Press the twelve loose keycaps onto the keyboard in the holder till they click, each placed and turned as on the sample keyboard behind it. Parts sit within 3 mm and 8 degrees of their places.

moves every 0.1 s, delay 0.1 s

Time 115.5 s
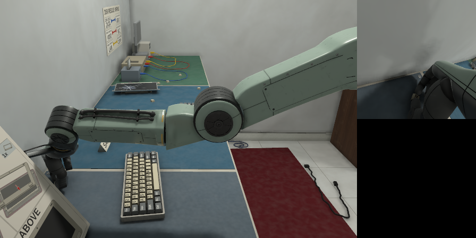C524 R414625418500600500442500581002t522539629i524569631m508553584r487548575e522561396

R500483501m500500496r500501497
hold
R501500501m500500496r500501497
hold
Rm500501497r500501497
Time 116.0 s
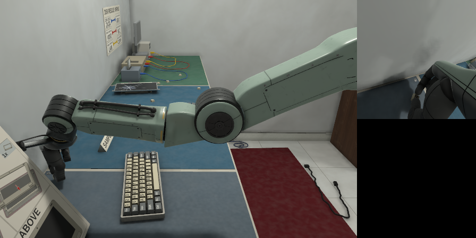C524 R414620418500600500442500581002t522539629i524569631m508553579r487549571e522561396

R501495502
R503484503500501500500
R508476507r500501499
R515472513500502500500
R521472518500503500500
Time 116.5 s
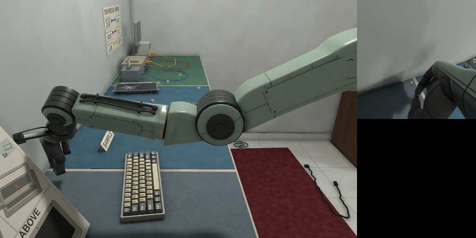C524 R416612420499600500443499582003t522539629i524569631m508554576r487551568e524565398

R526475521500504501500
R530481523501504502500
R532485524502505503500
R535488523503505504500
R538490524504505505500
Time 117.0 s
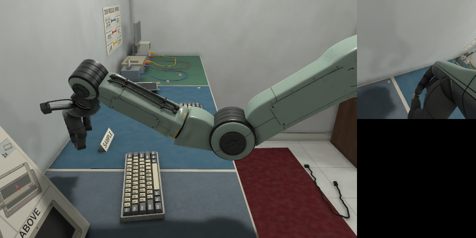C524 R429600430495600502449495586003t522539629i524569631m508554576r487551567e532576401

R542492525504506506500
R547493526504507506500
R551494526503507506500
R553496525503507506500
R554498524503507506500
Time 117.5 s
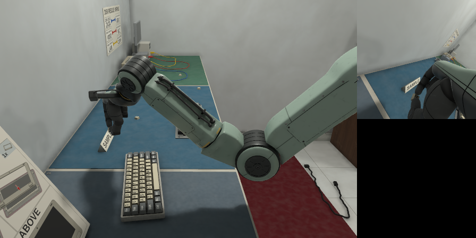C524 R456594445481598511461482591003t522539629i524569631m508554576r487551567e554595404

R555500521503507507500
R556502518504508508500
R557503516504508509500
R554503513503507508500
R549504511501506506500
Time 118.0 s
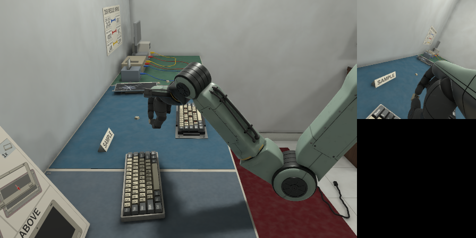C524 R485593455468592521478471593003t522539629i524569631m508554576r487551567e580608402

R539505509500505503500
R525504506500504501500
R513503503
R505502502
hold
